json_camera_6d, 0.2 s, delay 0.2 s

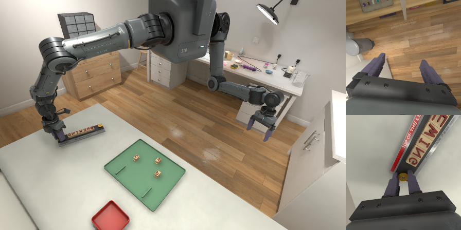R -630 125 934, -10 77 63, 95 26 -17, 25. L 456 99 908, -13 85 51, -53 -50 69, 94. Base. Camera 1580, 10 -77 -63
{"right": {"position": [-0.630, 0.125, 0.934], "rotation": [0.296, -0.579, 0.760, 0.950, 0.261, -0.172], "gripper": 0.025}, "left": {"position": [0.456, 0.099, 0.908], "rotation": [-0.841, 0.181, -0.510, -0.526, -0.498, 0.690], "gripper": 0.094}, "base": [0.000, 0.000, 0.000]}

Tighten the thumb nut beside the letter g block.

{"right": {"position": [-0.629, 0.125, 0.934], "rotation": [0.291, -0.580, 0.761, 0.952, 0.258, -0.168], "gripper": 0.040}, "left": {"position": [0.456, 0.099, 0.908], "rotation": [-0.841, 0.181, -0.510, -0.525, -0.498, 0.690], "gripper": 0.094}, "base": [0.000, 0.000, 0.000]}
